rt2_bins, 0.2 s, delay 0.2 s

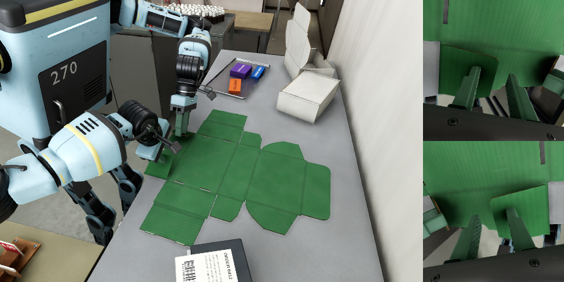R 408 -53 50, -1 43 -90, 5 -90 -43, 35. L 401 64 48, 3 -42 -91, 6 -90 42, 35. Base. Camera 756 -536 600, -29 70 -65, 92 38 1

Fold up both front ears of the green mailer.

0 130 118 143 109 127 128 174 129 139 144 147 129 128 173 128 128 128
